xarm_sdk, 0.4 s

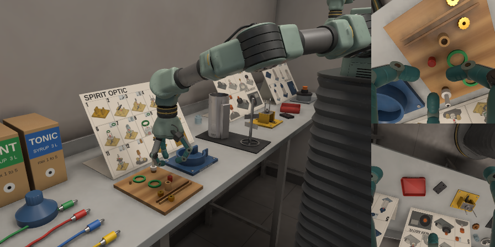R 394 -380 372, 0 0 -100, 0 100 0, 142, tips 0 -82 147, 71 41 147, -71 41 147. L 329 667 79, 0 0 -100, -24 97 0, 39, tips 0 27 133, 24 -14 132, -24 -14 133. Base. Camera -306 1088 458, 75 -58 -32, -61 -79 -1
right.set_servo_cartesian([393.6, -379.9, 371.9, 179.9, 0.0, 180.0])
right.set_gripper_position(850)
right.move_thumb(0.0, -81.8, 146.7)
right.move_index(70.7, 40.8, 146.7)
right.move_middle(-70.7, 40.8, 146.7)
left.set_servo_cartesian([328.8, 667.1, 79.4, -179.9, -0.3, -166.2])
left.set_gripper_position(234)
left.move_thumb(0.0, 27.3, 133.0)
left.move_index(24.2, -13.8, 132.3)
left.move_middle(-24.0, -13.6, 132.9)
base.move(0.0, 0.0, 0.0)

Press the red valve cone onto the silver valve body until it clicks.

right.set_servo_cartesian([393.4, -380.1, 371.9, 179.9, -0.1, 180.0])
left.set_servo_cartesian([328.8, 669.0, 64.3, -180.2, 0.0, -166.1])
left.set_gripper_position(233)
left.move_thumb(0.0, 27.5, 133.2)
left.move_index(24.3, -13.8, 132.2)
left.move_middle(-24.1, -13.6, 133.0)
